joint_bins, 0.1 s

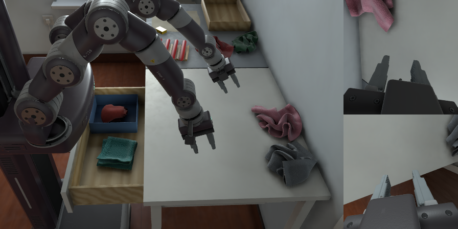R joints 1 38 -5 115 1 13 -92, 524 -195 276, 33 0 -94, 94 0 33, 45. L joints -2 54 12 69 -6 13 -82, 685 174 224, 53 1 -85, -85 -1 -53, 44. Torso joints 675. Base. Camera 377 -855 1015, 5 74 -67, 100 -4 2

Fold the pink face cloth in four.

128 128 128 128 128 128 128 122 127 136 125 119 127 130 130 120 128 128 128 128
